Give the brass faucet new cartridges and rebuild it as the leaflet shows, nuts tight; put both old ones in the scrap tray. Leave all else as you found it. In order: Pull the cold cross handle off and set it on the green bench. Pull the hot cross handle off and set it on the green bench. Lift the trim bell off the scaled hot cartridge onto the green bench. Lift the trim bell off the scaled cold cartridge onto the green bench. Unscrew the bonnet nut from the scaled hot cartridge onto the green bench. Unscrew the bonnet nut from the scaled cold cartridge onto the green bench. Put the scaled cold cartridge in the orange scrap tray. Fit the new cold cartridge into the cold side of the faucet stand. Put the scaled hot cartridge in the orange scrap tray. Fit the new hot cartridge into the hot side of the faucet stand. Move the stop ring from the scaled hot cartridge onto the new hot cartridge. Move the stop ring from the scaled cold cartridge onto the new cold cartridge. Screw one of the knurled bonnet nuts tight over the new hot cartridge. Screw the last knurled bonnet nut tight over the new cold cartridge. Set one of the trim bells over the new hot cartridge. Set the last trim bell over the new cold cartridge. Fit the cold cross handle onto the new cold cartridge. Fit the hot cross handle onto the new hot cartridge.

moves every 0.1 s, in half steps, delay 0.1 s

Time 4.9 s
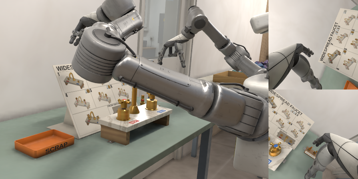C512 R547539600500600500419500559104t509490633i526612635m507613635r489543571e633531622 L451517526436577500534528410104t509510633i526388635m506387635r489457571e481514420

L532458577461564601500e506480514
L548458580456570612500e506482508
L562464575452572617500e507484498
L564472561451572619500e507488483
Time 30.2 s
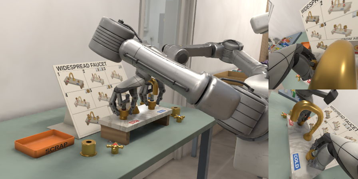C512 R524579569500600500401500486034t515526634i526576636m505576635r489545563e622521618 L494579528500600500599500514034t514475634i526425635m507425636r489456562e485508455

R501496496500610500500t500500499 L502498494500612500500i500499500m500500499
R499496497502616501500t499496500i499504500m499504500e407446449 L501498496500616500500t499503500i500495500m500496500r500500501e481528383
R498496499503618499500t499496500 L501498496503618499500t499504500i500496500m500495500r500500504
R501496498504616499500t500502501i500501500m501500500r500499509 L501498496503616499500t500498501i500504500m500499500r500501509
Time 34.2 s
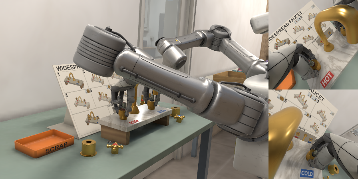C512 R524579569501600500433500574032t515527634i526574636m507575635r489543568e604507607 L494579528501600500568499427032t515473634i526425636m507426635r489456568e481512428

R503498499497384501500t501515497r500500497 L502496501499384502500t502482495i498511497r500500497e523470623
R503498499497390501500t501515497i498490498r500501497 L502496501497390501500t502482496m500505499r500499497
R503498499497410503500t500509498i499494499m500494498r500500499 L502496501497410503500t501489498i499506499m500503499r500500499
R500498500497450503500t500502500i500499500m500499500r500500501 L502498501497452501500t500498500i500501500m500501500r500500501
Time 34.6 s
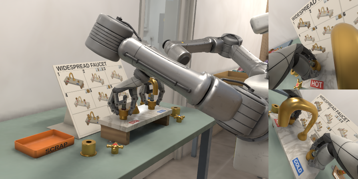C512 R524579569502600501400502502031t515527634i526574635m507575635r489543564e620517616 L494579528501600502600499498032t514474634i526427635m507427635r489456564e485506450

R501498498497500503500t500500499i500501500m500501500r500499502 L503498499497500501500t500499500i500499500m500499500r500501502
R501500496500552500500m500501500 L501498498498550499500t500500499
R501500496500586500500t500500499i500501500m500501500r500500501 L501498498498586499500i500499500m500499500r500500501
R499496496500606500500t500499500i500501500m500501500e439438461 L501498496500606500500t500501500i500499500m500499499
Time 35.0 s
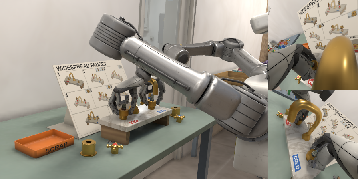C512 R525579569501600500400501496035t515526633i526576636m507577636r489543565e622518617 L494579528500600500600500504035t514476634i526425636m507425635r489457565e485506453

R499496497502614501500t500498500i500502499m500502499 L502498494502614501500t499503500i500496500m500497499
R498496499503618499500 L501498496502618501500m500497499e481538383
R501498498503616499500t500500501i499497500m500497500r500500506 L499500496503616499500t500497500i499503500m500500501r500500505
R501498498504612499500t500503501m500496500 L501500496501612498500t501494500i499506500m500503501
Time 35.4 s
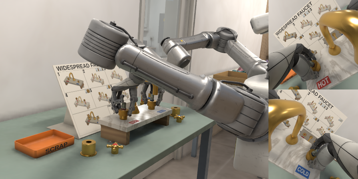C512 R524579569500600498433501575039t514524633i526578635m507579635r489543566e603506606 L494579528499600499567500425041t514479634i526422636m507422634r489456566e481513427

R501498498505604497500m500495500e404488440 L501498498503604499500i500506500r500500504
R503498499503574497500t501504500i500501500m500495500 L500496500505574497500t501495500i500501499m500505500
Ri500498499m500498499 Lt500495499i499504499m500502499
R504498499501480498500t501511498i499494499m500495498r500500497 L502498501501480498500t501488497i499508498m500503498r500500497
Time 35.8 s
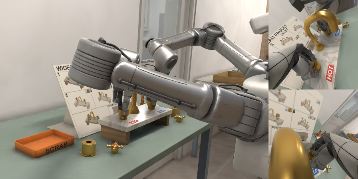C512 R524579569500600500486500599035t514525634i526576635m507576636r489543572e591504598 L494579528499600500514500401034t514475634i526424636m506424635r489456571e479521419

R504498499500432500500t501515497i499493499m500493498 L506498500498434499500t501484496i499511498m500505498
R504498499500404500500t501512497m500493498r500500497 L506498502500404500500t501489497i499509498m500504499r500500497
R504498501500390500500t501513497r500500497 L504498501500390500500t501488497i498510498m500504499r500500497e515440578
R502498501500384500500t501514496i499492498m500492497r500500497 L504496501500382500500t501486497m500505499r500500497
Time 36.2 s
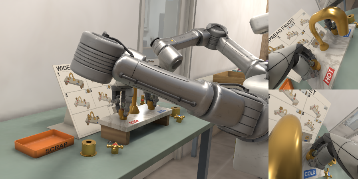C512 R524579569501600500444500583032t515527634i526575635m507576635r489543568e603506606 L494579528501600500556500417032t515473634i526425636m506425635r489456568e481512427

R504498501497382501500t501516496m500491497r500500497e602542556 L503496503499380502500t501483496i498511497r500500497
R503498499497384501500t501516496r500501497 L501498503497384503500t501483496r500499497
R503498499496390501500t501516496r500501497 L502496501497390503500t501482496r500499497
R500496500495404503500t500511497i499495499m500494498 L502496501497404501500t501487497i499507499m500503499
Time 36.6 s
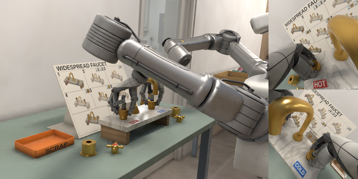C512 R524579569501600502401501515032t515527634i525575635m507576635r489544564e620515615 L494579528501600501599499485032t514474634i526426635m506427635r489456564e485506449

R500496500497444503500t500503500i500498500m500498500r500499501 L502498501497442501500t500496500i500502500m500501500r500501501
R501498498497490503500t500499500i500501500m500501500r500499502 L501498498497490501500t500500499i500499500m500499500r500501502
R501498496498542499500 L501498498497544501500t500500499e495494471
R501498496499580497500i500501500m500501500 L501498498500582500500t500500499i500499500m500499500
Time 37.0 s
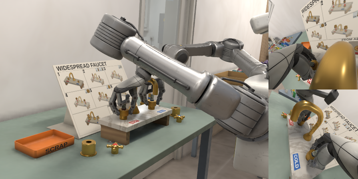C512 R524579569500600501401500483034t514526634i526576635m507576636r489543564e623520618 L494579528500600501598500517034t514476634i526425636m506425635r489456564e486506456

R499498496500604500500t500499500m500501500 L501498496500602500500t500501500i500499500m500499500
R499496496502614501500t500498500i500502500m500502500 L502498494500612500500t500502501i500497500m500497500
R499496497504618501500e401448443 L501500496500616500500t500502501i500497500
R498498499504618499500t500501500i500499500m500498500r500500506 L501500496501618498500t500499500i500502500m501500500r500500507
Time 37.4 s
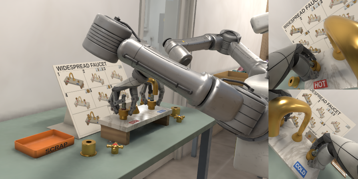C512 R525579569500600498417501555038t514524634i526578635m507579636r489543565e609507609 L494579528499600499583500444039t514478634i526423636m506423635r489456564e482510433

R500498500503612499500t501505500i500495500m500495500 L501500496501612496500t501495500i500506500m501504500
R501498498503608497500m500494500 L499498497503608497500t501494500e486560432
R503498499503582497500t500499500i500495500m500498500 L500496500505582497500t501495500i500501499m500499500
R503498499503542497500t500505499i499498500m500498499 L500496500504542499500t500497499i499504499m500502499
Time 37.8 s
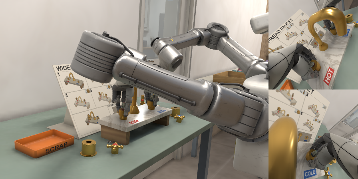C512 R524579569499600499471501596034t514525634i526575636m507576636r489543571e594504600 L494579528499600498528498404034t514475634i526425636m507424635r489456571e479518421

R504498499503492499500t501512498i499496499m500495498r500501498 L504498499503492499500t501490498i499507499m499504499r500500498
R506498500500442500500t502518496i499493498m500491497r500500497e539496523 L506498500501442498500t501484496i498511498m499508498r500500497
R506498500500408500500t501517496i499492498m500491497r500500497 L504498499501408498500t501483496i498511497r500500497
R504498501500392500500t501518496i499491498m500489497r500500497 L504498501500392500500t501484496i498512497m500507498r500500497
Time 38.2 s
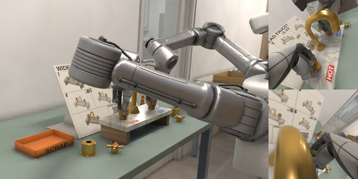C512 R524579569500600500464500593032t515527634i526575636m507576636r489544568e597503602 L494579528501600500536500407032t515473634i526425636m506425635r489456569e480514422

R504498501500384500500t501517496r500500497 L504498501499384502500t501484496r500500497
R504498501497382501500t501517496r500500497 L502496501497382501500t501484496r500500497
R504498501497384501500t501517496r500501497 L502496501497382501500t501484496r500500497e524466628
R503498499497388501500t501517496r500501497 L502498501497388501500t501483496i499510497r500499497
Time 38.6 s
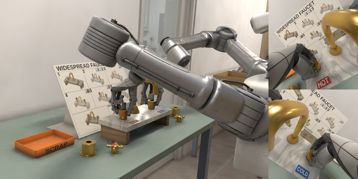C512 R524579569501600501407501538031t515527634i526574636m507575636r489544565e616511613 L494579528502600501592499462032t515474634i526426636m507426635r489456565e484506443

R502498501497398501500t501514496i499493498m500492497 L502496501497398503500t501486497i499508498m500504499
R500498500497436503500t500505499i500497499m500497499r500499500 L503496499497436503500t500494499i500503500m500501500r500500501
R500498500497480503500t500499500i500501500m500501500r500499502e508516507 L503498499497480501500t500499500i500499500m500499500r500501502
R501498496498532499500 L501498498498532499500t500500499i500499500
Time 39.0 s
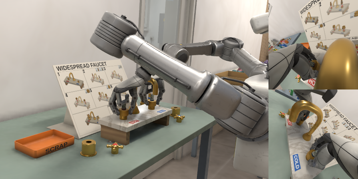C512 R524579569500600501402500481033t515526634i526574635m507576636r489544563e623520618 L494579528500600501598500518033t514475634i526426636m506426635r489456564e487505456

R501500496498574499500i500501500m500501500 L501498498498574499500t500501500i499499500m500499500
R499498496500600500500t500499500i500501500m500501500 L501498496500600500500i500499500
R499496497502612501500t500498500i500502500m500502500 L501498496502612501500t500502500i500497500m500498500e479520388
R499496497502618501500t499496500i499504500m500503500 L501498496502616501500t500502500i500497500m500497500
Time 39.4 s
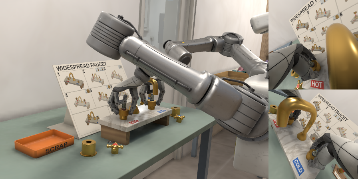C512 R525579569501600499403501524036t514526634i527577636m507578636r489544564e619512614 L494579528500600500597500476036t514476634i526424636m506424635r489456565e484506446

R499498497503618499500t500501500i499500500m500498499r500500503e392458438 L501498496501616498500t500499500i500501500m501500500r500500503
R500498500503614499500t501506500i499494500m500493499r500500507 L501500496501614498500t501494500i500507499m500504500r500500507
R501498498505608497500t501506500i500494500 L499500497503608497500m500505500r500500506
R503498499505590497500t500501500i500494500m500495500 L498498499505588497500t501495500i500501500m499500500
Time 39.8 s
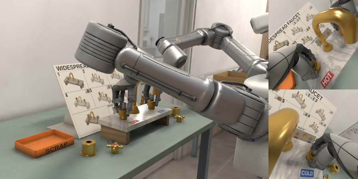C512 R524578569499600498451501587035t514525634i526577636m507577635r489543568e600503603 L494579528499600498549499413036t514475634i526424636m507423635r489457568e481513425

R503498499503550499500t501506499i500497499m500498499 L498498499504550499500t500495499i499504499m500502499
Rt501513497i499494498m499495498r500500497 Lt501488497i499507498m500505498r500500497
R504500499501502498500t502520495i499492498m499492497 Lt501482495i498510497m500508497
Rt502519495r500500497 Lt501483496i498510498m500507498r500500497
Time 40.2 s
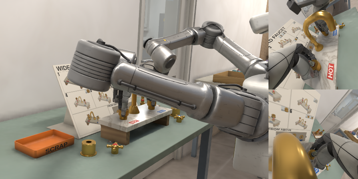C512 R524578569499600500489500599033t515526634i526575635m507576635r489544569e590503597 L494579528499600500510500401033t515474634i526425635m506426635r489456570e479521418

R503498499t502518495i498491498m500491497r500500497 Lt501482496i498511498r500500497
Rt501518496r500500497 Lt501483496r500500497
Rt501517496r500500497 Lt501483496m500507498r500500497
Rt501517496r500501497 L504496501t501483495r500499497
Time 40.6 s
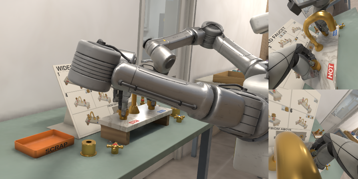C512 R524579569500600500489500599032t515527634i526575636m507576635r489544566e589503597 L494579528500600501510501401032t515473634i526425636m506426635r489456566e479521418

Rt501518496r500501497 Lt501483495r500499497
Rt501518496r500501497 Lt501483495r500499497
Rt501518496 Lt501482495m500506498
Rt501518495r500501498 Lt501482496r500499498
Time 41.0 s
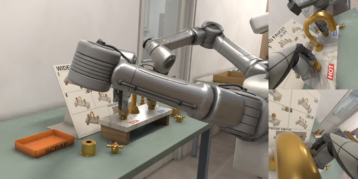C512 R524579569500600500489500599032t515527634i526575636m507576635r489545562e589503597 L494579528500600501510501401032t515474634i526426636m506426635r489455562e479521419

R503498499500498500500t501518495 L504498501500498500500t501482496
R502498501500468500500t501517495r500502499 L506498500498468499500t501482495r500498499
R504498501499430502500t501517496i499490498 L506498500498428499500t501482495
R504498501499402502500t501517496e581506549 L506498502498402499500t501482495e518434556
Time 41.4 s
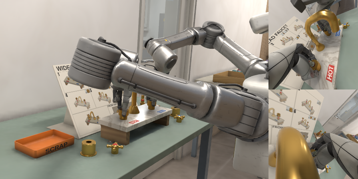C512 R524579569501600500475500597032t515527634i525575636m506576635r489547560e591503598 L494579528500600500525500403032t515474634i526426636m506426635r489454560e479520419

R504498501499390502500t501518495 L506496502499388502500t501483496
R503498499498384499500t501518495 L504496501499382502500t501482496
R504498501498382499500t501518495 L503498503499380502500t501482496
R503498499497384501500t501518496 L503498503497384501500t501482496
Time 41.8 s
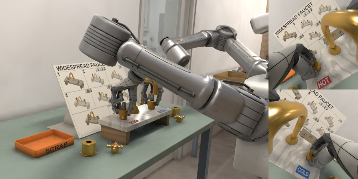C512 R524579569502600501409501542032t515527634i526575636m506575635r489547560e614509611 L494579528502600501591499458032t515474634i526426636m506426635r489453560e483506439

R503498499497390501500t501518496 L504496501497390503500t501482495e526480620
R500498500497408503500t500512497i499494498m500494498 L502498501497408503500t500488497i499506498m500504499
R500498500497448503500t500503500i500499500m500498500 L502498501497448503500t500497500i500502500m500501500
R501498498497496501500t500500499i500501500m500501500e503504503 L502498501497494501500t500501500i500499500m500500499
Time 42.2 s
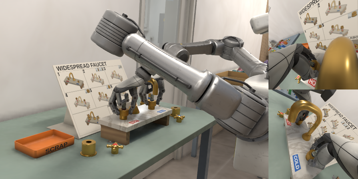C512 R524578569500600501402500481033t515526634i526575636m506575635r489547560e623520617 L494579528500600501598500518033t514474634i526425636m506425635r489453560e488504456

R501500496498548499500t500499500e486462485 L501498498500546500500m500500499
R501500496498584499500i500501500m500501500 L501498496500584500500t500501500i500499500m500500499
R499498496500606500500t500499500m500501500 L502498494500606500500t500501500m501500500
R499496497502614501500t500497500i500503500m500504500 L501498496500614500500t499503500i500497500m500497500
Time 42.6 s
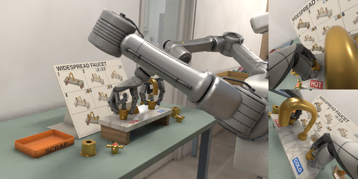C512 R525579569500600499402501520036t514525634i526577636m507577636r489547560e621513615 L494579529500600500598500480036t514476634i526424636m506424634r489453560e486504449

R499496497502618501500i499503500e399450442 L499498497502616501500e479540384
R501498498503618499500t500502500i499497500m500498500r500496511 L499500497503618499500t500497500i500504500m500499501r500504511
R501496498503614499500t501506500i500493500m500494500 L501500496503612499500t501494500i500507500m501499501
R501498498503606497500r500498509 L499498497503606499500t501494500i500507500
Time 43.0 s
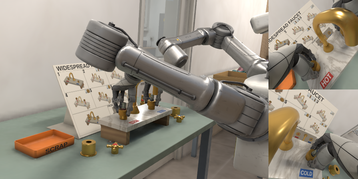C512 R524578569499600498456501590035t514525634i526576636m507577636r489543569e599503602 L495579528499600499544499410036t514475634i526425636m507421635r489457569e481514424

R503498499505578497500t500501500i500499500m500494500 L498496499504578499500t500498500i499503499m500501500
R503500499503538497500t500505499i499496499m500497499 Lt501492498i499506498m500504499r500499499
R504500499503486499500t501512497i499493498m500495498r500500497 L503500499501484498500t501484496i499509497m500507498r500500497
R504500499500438500500t502519495i499490497m500492496e544498527 L506500500499438497500t502481495i499511497m500508497r500500497e513456525
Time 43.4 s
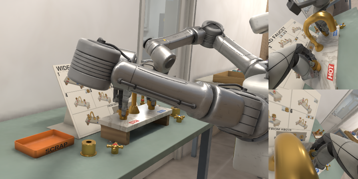C512 R524578569500600500484500599032t515526634i526575636m506576636r489543571e591502597 L494579528500600500516500401033t515474634i526426636m507425635r489456570e479519419

R504498499500406500500t502518495i499490497r500500497 L506498502501406498500t501487497i498509498m500503499r500500497
R504498501500392500500t501517496r500500497 L504498501500390500500t501487497r500500497
R504498501498386499500t501517496r500500497 L504498501499384502500t501486496i498510497m500504499r500500497
R504498501497382501500t501517496r500500497 L503496503499382502500t501484496i498512497m500505499r500500497e522454621
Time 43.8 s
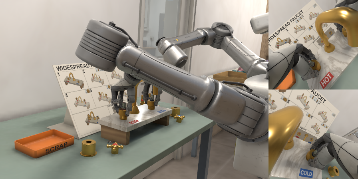C512 R524579569501600501429500571031t515527634i526574635m507575635r489543567e603503604 L494579528502600501571499429032t515473634i526426636m507425634r489457566e482510427

R503498499497384501500t501517496i498490498r500501497 L501496503497384501500t501484496r500499497
R503498499497390501500t501517496m500492498r500501497 L502496501497388503500t501483496i498511498r500499497
R500498500497402503500t501513497i499493498m500494498r500500498e542562532 L502498501497400503500t501487497i499508498m500503499
R500496500497440503500t500504499i500497499m500498499r500499501 L503498499497438501500t500496499i500503499m500501499r500501501
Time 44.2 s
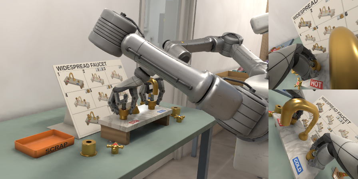C512 R524578569501600502400501491032t515527634i526574635m506575635r489544563e622516616 L494579528500600501600500509032t515474634i526426636m507425634r489456562e487503454

R500498500497484503500t500499500i501500500m500501500r500499502 L503498499497484501500t500501500i500499500m500499500r500501502
R499498496498538499500i500501500 L501498498497538501500
R501498496498578499500m500501500 L501498498500578500500t500501500i500499500m500499500
R499498496500602500500t500499500i499501500m500501500 L501498496500602500500t500501500e479510403
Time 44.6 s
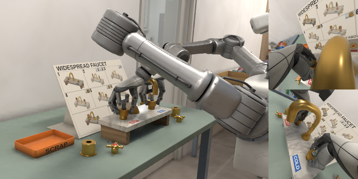C512 R525579569501600500400501498035t514525634i527576636m507577635r489543565e623516616 L494579529500600500600500501036t514475634i526425636m507423635r489457564e487503454

R499496496500614500500t500497500i500502500m500503500 L500498494500612500500t500502500i500497500m500498500
R499496497502618501500i500503500 L501498496500616500500
R498496499503620499500t500501500i499499500m500499500r500500505e391458435 L499500496503616499500t500499500i499502500m500499501r500500505
R500498500503616499500t501506500i499494500m500495500r500500507 L499500496503614497500t501495500i499507499m500504500r500500508
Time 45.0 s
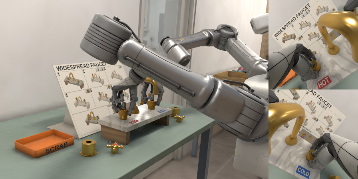C512 R524578569499600498428501569040t514523634i526579636m507580635r489543565e610505608 L495578529499600499571500430039t514477634i526422636m507421635r489457564e483507434

R501498498505608497500 L499498496503608497500m500504500r500500506
R503500499505586497500t500501500i500497500m500495500 L498496499504584499500t500499500i500501500m500505500
R503498499503546499500t500504499i499497499m500499499 L499498502504546499500t500497500i500503500m500501500
R504498499501498498500t501511498i499494499m500496499r500500498 L502498501503496499500t501490498i499506499m500503499r500499498e500498500
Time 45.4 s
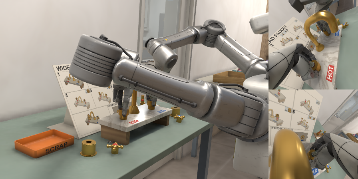C512 R524578569500600500487500599035t514525635i526575636m507576636r489543571e592501597 L494579528499600500513500401035t514476634i526425636m507425635r489457571e479518420

R506498500501446498500t502518496i499492498m500493498r500500497 L506500500499446497500t501484496i499509498m500504498r500500497e510458520
R506498500500412500500t502519495i499490497m500491497r500500497 L506498500499410497500t501490498i499506498m500503499r500500497
R506498502500392500500t501516496i499491498m500492497r500500497 L506498502500392500500t500493498m500502499r500500497
R504498501500386500500t501517496i499490498m500491497r500500497e598528561 L506498502499384502500t500491498i499508498m500503499r500500497
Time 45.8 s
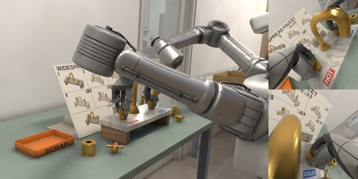C512 R524578569501600500440500580032t515527634i526575635m507576635r489543568e602503604 L494579528501600500560499420033t515474634i526425636m507425635r489456567e482510426

R504498501497382501500t501517496r500500497 L504496501499382502500t501489498m500504499r500500497
R504498501497384501500t501517496r500500497 L504496501499382502500t501487497i499509498m500504499r500499497e525464626
R504498501497388501500t501517496i498491498r500501497 L503498503497388501500t501485497m500505499r500499497
R502498501497396501500t501515496i498493498m500493498 L504496501497396501500t501486497
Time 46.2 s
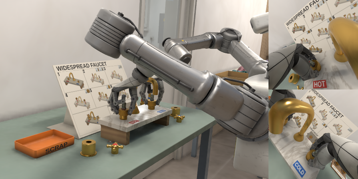C512 R524578569502600502401501511032t515527634i526574636m507576635r489544564e619512614 L494579528501600502599499489032t515474634i526426635m507426635r489455563e486503448

R500498500497432503500t500506499i499497499m500497499r500500501 L502496501497430501500t500494499i499503499m500502499r500501500
R500498500497474503500t500499500i501500500m500501500 L502498501497474501500t500501500i500499500m500499500r500501502
R501498498497528501500i501500500 L502498501497528501500
R501500498498572499500i500501500m500501500e474448475 L502498501497570501500t500501500i500499500m500499500e489500444
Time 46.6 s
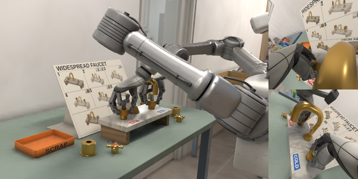C512 R524578569500600501401500483035t514525634i527575636m507577635r489544565e623518617 L494579528500600501599500517035t514475634i526424636m507424635r489456564e488502456

R501498496500600500500t500499500m500501500 L501498496500598500500i500499500
R499496496502610501500t500498500i499502500m500502500 L502498494500610500500t500502500i500497500m500498500
R499496497502616501500t499497500i500503500m500503500 L500498494502616501500i500498500
R498498499503618499500e392456436 L501500498503618499500e477546388
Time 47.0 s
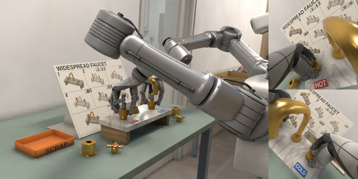C512 R525578569500600499419501559039t514524634i526578636m507580635r489544565e611505608 L495578528500600499580500441039t514477634i526422635m507422635r489456565e483506435

R500498500503614499500t501505500i499494500m500496500r500500507 L501500498501614498500t501496500i500505500m500504500r500500507
R501498498503608499500i499493500 L501498498501608498500t501495500
R503498499503592497500t501506500i499493500m500495500r500500505 L498496499505590497500t501495500i500506500m500505500
R503498499503556497500t500500499i500499500m500495500 L497496501505554497500t500499500i499502500m500501500e483556474
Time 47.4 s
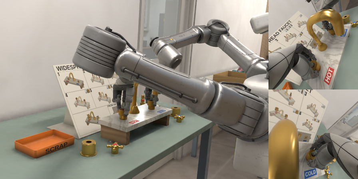C512 R524578569499600499474501597034t514526635i526575636m507577635r489543571e596501599 L494578528499600498525499403034t514475634i526425636m507424635r489457571e481514423

R504498499503508499500t501506499i499495499m500498499 L500498500503508499500t501491499i499504499m500503499r500500499
R506500500501458498500t501513497i499492498m500495498r500500497 L504500499501456498500t501484496i499507498m500505498r500500497e502490513
R506500500500420500500t502517496i499490497m500493497 L506500500501420498500t501484496m500506498
R504498499500398500500t501517495i499489497m500492497r500500497e582512552 L506498502500398500500t501488497m500505498r500500497
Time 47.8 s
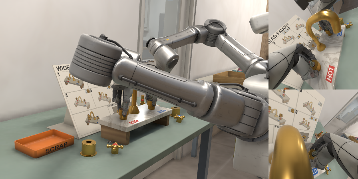C512 R524578569500600500470500595032t515527634i526574636m507576635r489543570e593501597 L494579528500600500531500405032t515474634i526425636m507426635r489456569e479518420

R504498501500388500500t501517495i498489497r500500497 L503498503500388500500t501487497i498508498m500506498r500500497
R504498501498384499500t501517496r500500497 L503498503499382502500t501485497i498509498r500500497
R504498499497382501500t501517496r500500497 L504498501497382501500t501483496m500506498r500500497
R503498499497386501500t501517496r500501497e581558549 L504498501497386501500t501483496r500499497e529462625
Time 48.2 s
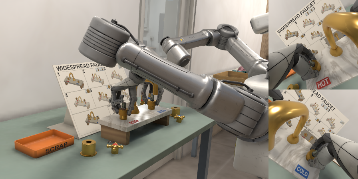C512 R524578569502600501407501536031t515527634i526574636m507576635r489544565e615508611 L494579528501600501593499464032t514474634i526426635m507426635r489456565e483507440

R503498499497392501500t501517496r500501497 L504498501497392501500t501483496r500499497
R500496500497418503500t500509498i499495499m500496499r500500499 L502496501497418503500t500491498i500504499m500503499r500500499
R500498500497460503500t500500499i500500501m500499500r500499502e514550521 L502498501497460501500t500501500i501500500m500501500r500501502
R501498498497512501500t500500499i500501500m500501500 L503498499497510501500i500499500m500499500
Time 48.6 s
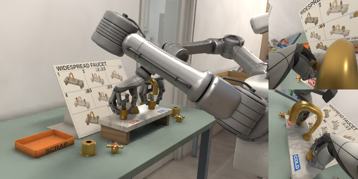C512 R524578569500600501402501482032t515526634i526574636m507575635r489544563e622516616 L494578528500600501598500518033t514475634i526426636m507426635r489456563e487504455

R501500496498560499500t500499500m500501500 L501498498498560499500t500501500
R501498496500592500500i500501499m500501499 L501498496500592500500t500501500i499499500e482506419
R499496496502608501500m500501500 L502498494500606500500t500501500i500499500m500500499
R499496497502614501500t500498500i500502500m500503500e412442446 L502498494500614500500t500503500i500497500m500498500
